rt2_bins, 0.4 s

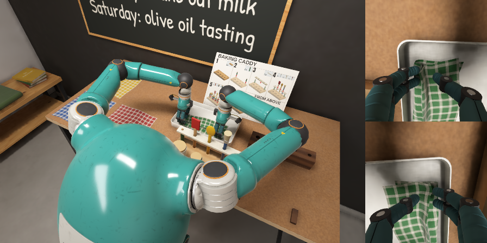R 497 -103 43, -1 1 -100, -100 -4 1, 23, tips 0 -21 145, 12 19 147, -12 19 147. L 492 96 41, -1 0 -100, 100 3 -1, 22, tips 0 20 145, 12 -19 147, -12 -19 147. Base. Camera -202 -295 828, 61 35 -71, 50 -87 0

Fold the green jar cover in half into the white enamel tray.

0 129 128 144 128 128 128 209 128 128 128 128 128 128 128 128 128 129 127 144 128 128 128 210 128 128 128 128 128 128 128 128 128 128 128 128
